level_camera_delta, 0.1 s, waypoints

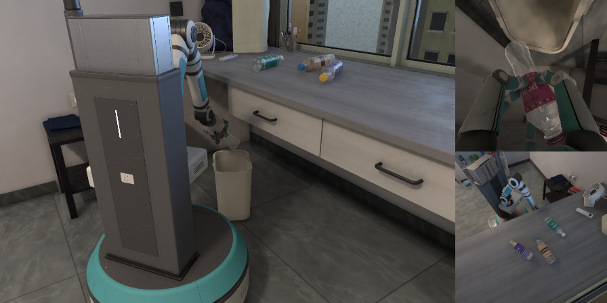R -58 663 1707, 26 64 72, -73 -35 58, 66, tips 0 -21 143, 25 -9 147, 31 41 146, -31 40 146, -25 -9 148. Camera 1111, -1 41 91, 100 3 0

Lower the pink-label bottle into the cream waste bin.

R520540500499508510486t500500500i483507492m491492498r508492498l517507492
